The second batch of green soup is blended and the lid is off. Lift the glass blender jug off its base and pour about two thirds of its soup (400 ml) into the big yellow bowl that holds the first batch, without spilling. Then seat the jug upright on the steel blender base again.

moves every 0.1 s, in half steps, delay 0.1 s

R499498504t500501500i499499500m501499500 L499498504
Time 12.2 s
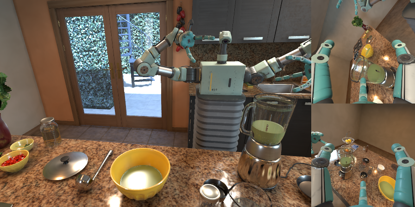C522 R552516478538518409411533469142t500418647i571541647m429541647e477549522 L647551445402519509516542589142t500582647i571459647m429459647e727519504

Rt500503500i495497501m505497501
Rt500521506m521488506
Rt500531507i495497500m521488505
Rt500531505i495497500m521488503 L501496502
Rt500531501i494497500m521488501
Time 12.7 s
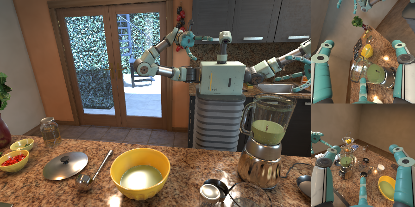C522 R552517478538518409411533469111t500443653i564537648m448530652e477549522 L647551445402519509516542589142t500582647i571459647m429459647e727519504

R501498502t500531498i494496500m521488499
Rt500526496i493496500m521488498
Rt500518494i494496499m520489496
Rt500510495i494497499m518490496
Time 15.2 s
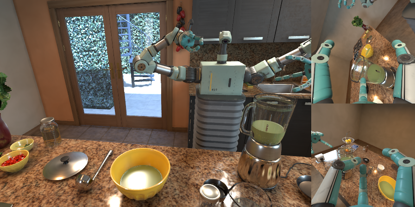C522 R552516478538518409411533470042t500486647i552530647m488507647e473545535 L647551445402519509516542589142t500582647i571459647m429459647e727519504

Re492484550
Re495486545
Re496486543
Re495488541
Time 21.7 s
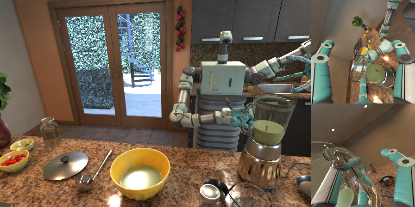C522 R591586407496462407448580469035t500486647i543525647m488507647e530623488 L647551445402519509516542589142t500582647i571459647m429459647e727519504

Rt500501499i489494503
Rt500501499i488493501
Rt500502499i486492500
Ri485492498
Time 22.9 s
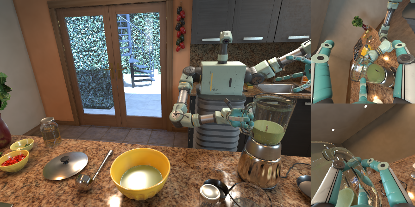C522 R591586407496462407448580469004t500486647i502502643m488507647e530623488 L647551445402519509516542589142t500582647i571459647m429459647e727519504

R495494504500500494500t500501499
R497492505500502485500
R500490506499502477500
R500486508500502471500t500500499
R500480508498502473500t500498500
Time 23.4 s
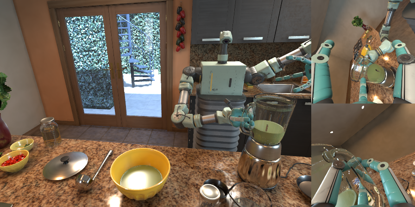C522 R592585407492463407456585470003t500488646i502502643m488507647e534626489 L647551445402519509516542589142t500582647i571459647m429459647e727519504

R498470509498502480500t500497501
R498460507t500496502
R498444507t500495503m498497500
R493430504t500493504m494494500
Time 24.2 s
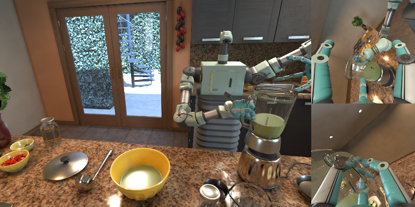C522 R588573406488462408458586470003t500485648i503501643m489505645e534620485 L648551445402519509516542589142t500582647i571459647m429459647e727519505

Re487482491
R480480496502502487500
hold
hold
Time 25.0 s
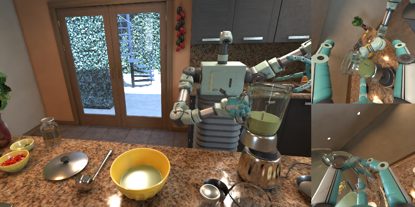C522 R582570403486463408459586471003t500485647i503501643m489501645e531618485 L648551445402519509516542589142t500582647i571459647m429459647e727519505

hold
R497488503505500482500
R499488504
hold
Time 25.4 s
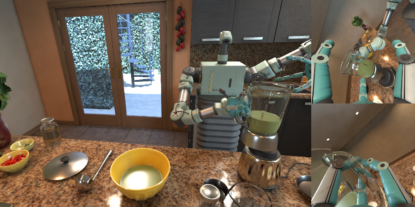C522 R582570403485464408461588472003t500485647i503501643m489501645e532619485 L647551445402519509516542589142t500582647i571459647m429459647e727519505

R490486501
R461478489506504486500
R427472474507508488500
R396466464505512488500e438460502
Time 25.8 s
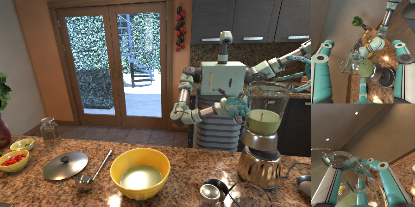C522 R578569401484465408460588473004t500485647i503501643m489501645e529617485 L648551445402519509516542589142t500582647i571459647m429459647e727519505

R376466462505512490500e425456508
R366466465505514490500e422456513
R365466467507514489500e432464516
R365468475507514489500e432468522
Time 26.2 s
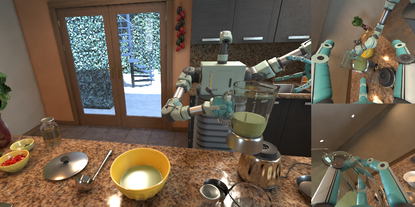C522 R556566394478465409456587477004t500484647i503501643m489501645e515610487 L647551445402519509516542589142t500582647i571459647m429459647e727519505

R363468482505514490500e433472528
R362472487505514490500e432472533
R359476490505514490500e436474536
R357478496505514490500
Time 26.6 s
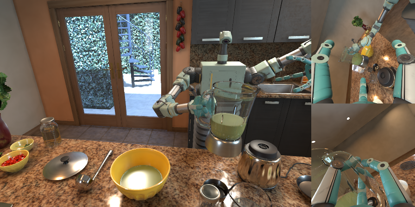C522 R534564391473466410451586482004t500484647i503501643m489501645e503605493 L647551445402519509516542589142t500582647i571459647m429459647e727519505

R357480503505514490500
R359482509503512491500
R358486515503512491500
R360488521503512491500
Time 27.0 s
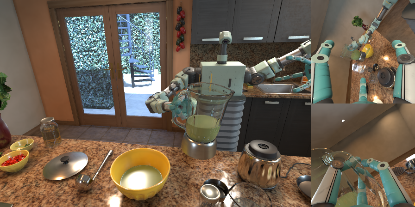C522 R510564391467466412448584487004t500484647i503501643m489501645e492601501 L647551445402519509516542589142t500582647i571459647m429459647e727519505

R362492526505512490500
R363492530503512491500
R365494536503512491500e457480552
R366496540501512489500e462484553
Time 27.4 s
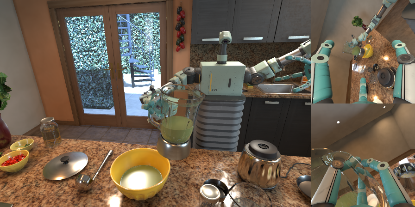C522 R487565395462467414444583492004t500484647i503501643m489501645e483598511 L647551445402519509516542589142t500582647i571459647m429459647e727519505

R367498546501512489500e463482553
R371500551501514489500e467484551
R372502555502514491500e470486553
R376504560502512491500e472488554
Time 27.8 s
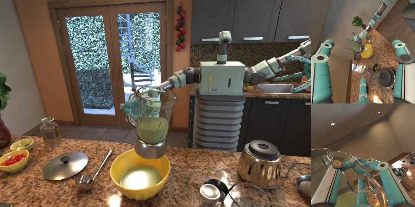C522 R464568403457466416442581497004t500484647i503501643m489501645e476596522 L646551445402519509516542589142t500582647i571459647m429459647e727519505

R379506565502512491500e474488554
R383506568502512491500e476486553
R384508572500512492500e479486548
R387510575500512492500e482490551
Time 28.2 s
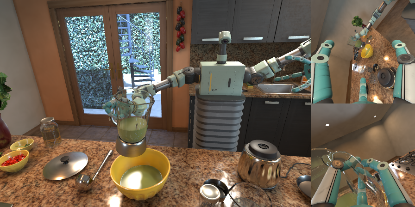C522 R444572413453466419439579502004t500484647i503501643m489501645e472594533 L646551445402519509516542589142t500582647i571459647m429459647e727519505

R388512581499512490500e482486553
R392514584499512490500e484484551
R401512581502512493500e486484544
R430502560506508500500e490484530
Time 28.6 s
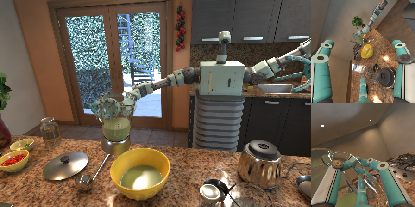C522 R425576427449465422437578507004t500484647i503501643m489500645e469592543 L646551445402519509516542589142t500582647i571459647m429459647e727519505

R460490535512506507500e494484514
R488480514516502512500e495480504
R499476504519502515500e497486497
R504478501522502517500e497484497
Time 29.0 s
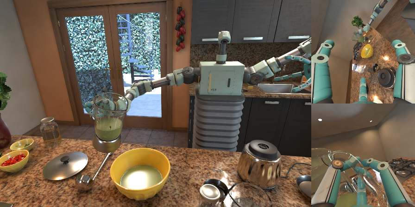C522 R420577430451466419428568515005t500484647i503501643m487500645e467590547 L646551445402519509516542589142t500582647i571459647m429459647e728520505

R506482500522502518500e497484497
R507486502522502518500e497486497
R506488500523500520500t500506499m505514503e498490494
R506486500523496520500t500509499m506515504e497486497
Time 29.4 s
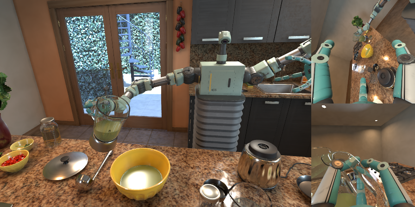C522 R422577429456469415418553523006t500485647i502502643m484502646e467588548 L646551445402519509516542589142t500582647i571459647m429459647e727520505

R506488498523492520500t500509499m509514503e499488496
R506488498523490520500t500501501m506505500e499488496
R510490497525488520500t500493501m503495497e498486494
R510496499525490534500t500486501m498492497e498480492
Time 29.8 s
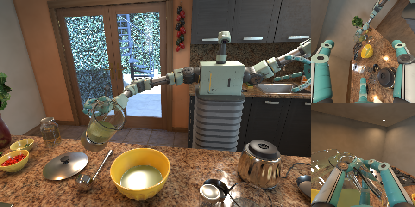C522 R422578428465475410410536525003t500493646i502505643m493515648e467585549 L646551445402519509516542589142t500582647i571459647m429459647e728519505

R512496499525490536500t500486500m496492498e500486492
R512494499521494527500t500485500e499488488
Rt500485502m499498500e500492492
Rt500489504m500501500
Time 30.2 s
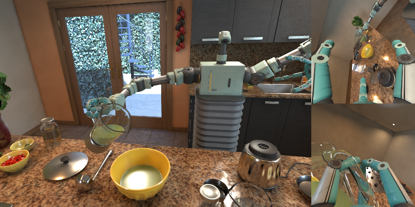C522 R424580427473479406404515524009t500479645i502502643m488506646e466583549 L647551445402519509516542589142t500582647i571459647m429459647e728520505

R507484504503500497500t500498505m501502501
Rm502504501
Rm503505500
Rt500497502m504504499
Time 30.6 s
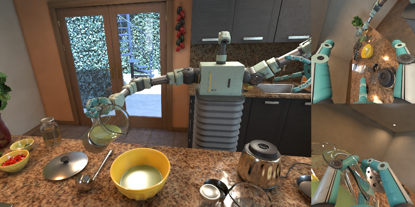C522 R424580427473480406404515524009t500480649i502502643m488508647e466583549 L646551445402519509516542589142t500582647i571459647m429459647e727520505

R507482504
hold
R508492506500500500500
hold
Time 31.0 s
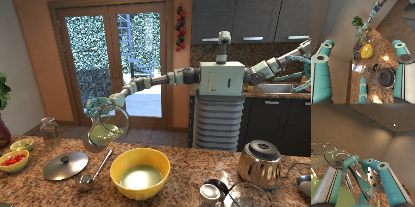C522 R424580427473479406404514524009t500480650i502502643m490510647e466583549 L646551445402519509516542589142t500582647i571459647m429459647e727520505

hold
hold
hold
hold
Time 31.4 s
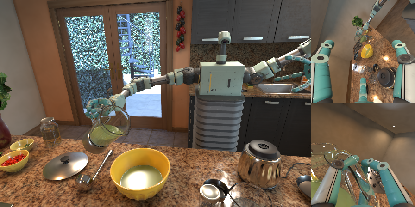C522 R424581427474478406404513524009t500480650i502502643m490510647e466584549 L646551445402519509516542589142t500582647i571459647m429459647e727520505

hold
R518478497511500503500
R530474487521502508500
R540474482526500517500
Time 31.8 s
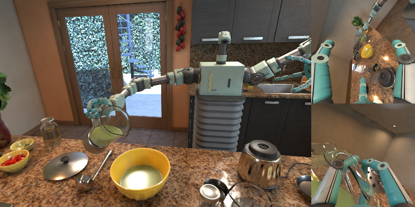C522 R425580426474481405404510525009t500480650i502502643m489510647e466583549 L646551445402519509516542589142t500582647i571459647m429459647e727520505

R544478481525500522500
R542482481524500524500
R539486482523502522500m499495499
R531484486521502521500t500497502m499493499
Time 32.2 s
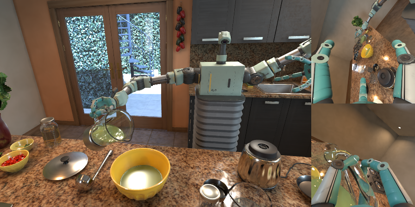C522 R432580422475490404404493526009t500479650i502502643m487508647e466580548 L646551445402519509516542589142t500582647i571459647m429459647e727520505

R524484491518502518500m501493499
R519482492515502516500t500498502m505498499
R517482493515502514500m510504499
R518482490517502514500t500498502m513511499
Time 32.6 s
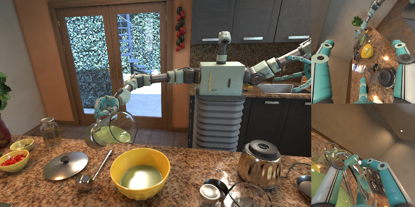C522 R436579420475493404405482526011t500478652i502502643m485501646e466576547 L646551445402519509516542589142t500582647i571459647m429459647e727520505

R518484490517504516500
R518484490517504514500
R517480493515502514500m499500500
R515478494514502512500m497498499e506460477
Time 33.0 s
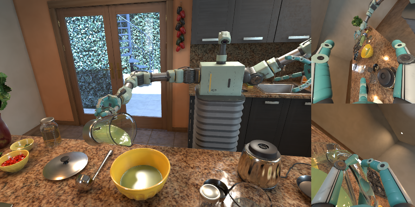C522 R438578418473497404408473527010t500477654i502501643m488507647e466571546 L646551445402519509516542589142t500582647i571459647m429459647e727520505

R515480495514502512500m498498498e506460477
R515484495514502511500m504502497e506460479
R515484495512502511500m510506498e507458475
R515484494514502512500m515509498
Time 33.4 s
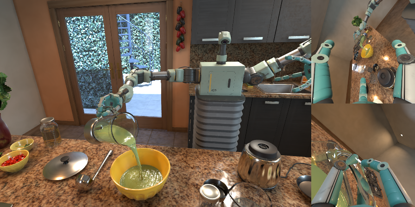C522 R440577417472499404410466527013t500477654i502502643m483503645e467567544 L646551445402519509516542589142t500582647i571459647m429459647e727520505

R515484494516502512500
R515484494516502512500m503502501
R517484493516500512500m502500502
R517484493516500512500m502499502
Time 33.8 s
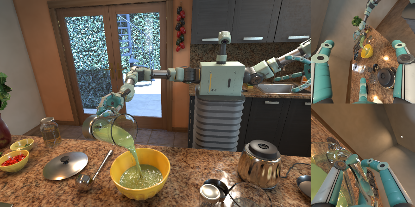C522 R442576416471502404412460526012t500476654i502502643m484505647e467563543 L646551445402519509516542589142t500582647i571459647m429459647e727520505

R515484495514502512500m507502501
R512492499509502510500m513505498
R510496499m519507495
R506490500509500503500m519507492
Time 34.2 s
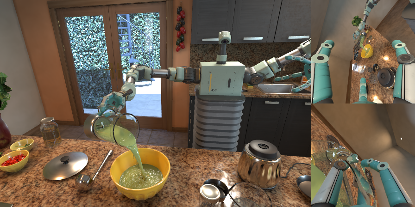C522 R443576415470502405414455526011t500476654i502502643m488506648e468561542 L646551445402519509516542589142t500582647i571459647m429459647e727520505

R504492501507500502500m516508493
R504484501509500503500m512508494
R505490503512500505500m507506495
Rm502502498
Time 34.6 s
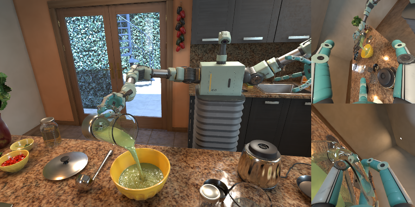C522 R443576415470502405414455526010t500476654i503501643m493511644e468561541 L646551445402519509516542589142t500582647i571459647m429459647e727520505

R507490502m498498501
Rm495495504
R506500500504500501500m499493502
R504494501m505496501
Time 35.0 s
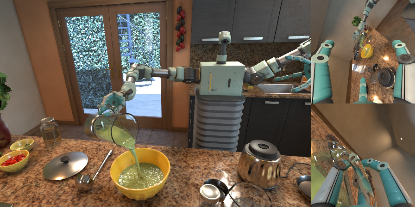C522 R443575415470502405415455526014t500476654i502502643m482502647e468560541 L646551445402519509516542589142t500582647i571459647m429459647e727520505

R504498501m512502500
R505488503m518508498
Rm518508496
R508484506500500500500m517508494
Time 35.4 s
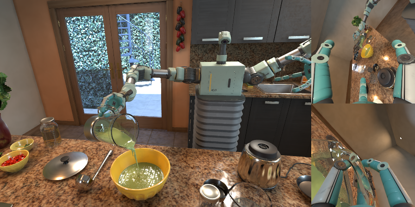C522 R443576415470501405414456527009t500476654i502502643m489502648e468561541 L646551445402519509516542589142t500582647i571459647m429459647e727520505

Rm512511495
Rm507514496
Rm505515496
Rm503513498
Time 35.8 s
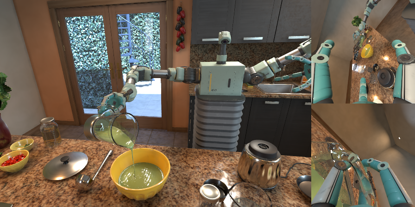C522 R443575415470499405414458528009t500478653i503501643m490509645e467562542 L646551445402519509516542589142t500582647i571459647m429459647e727520505

R504492501m498497502
R504498499513498509500m500491502
R503506497519498513500m504488500
R502504499519498513500m509495500
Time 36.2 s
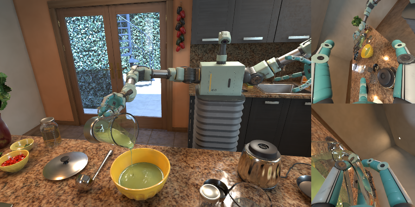C522 R443576415470501405414456526013t500477654i502502643m482499647e468562541 L646551445402519509516542589142t500582647i571459647m429459647e727520505

Rm516506499
Rm516509498
Rm515510497
hold
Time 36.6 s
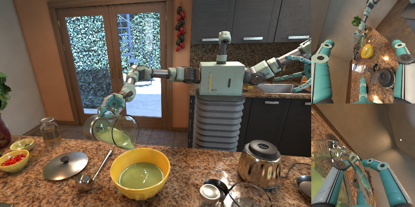C522 R443577415470503405416453525009t500477654i502502643m489500647e468561541 L646551445402519509516542589142t500582647i571459647m429459647e727520505

hold
hold
hold
hold
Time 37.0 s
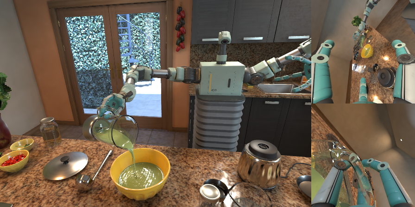C522 R443577415471503404415453525009t500477654i503502643m489501647e468561541 L646551445402519509516542589142t500582647i571459647m429459647e727520505

hold
hold
R492496509500498494500
R480500516494496481500
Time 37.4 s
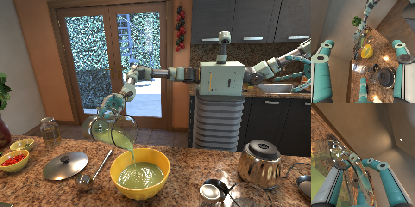C522 R443577415471502404415454525009t500477654i503502643m489501647e468562541 L646551445402519509516542589142t500582647i571459647m429459647e727520505

R470504526490494472500
R466502527487494470500
R462500528485494469500m499509500
R462496528485494469500m498513499
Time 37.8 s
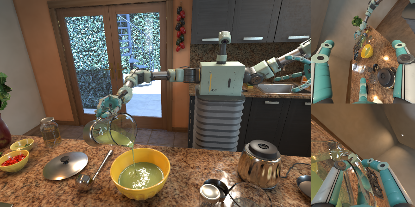C522 R437579419474497403407473526010t500476654i503502643m488503647e466571545 L646551445402519509516542589142t500582647i571459647m429459647e727520505

R461492530482494468500m498516499
R459486531482496468500m502514498
R458482533480498466500m507510498
R460476533480500466500m511504499
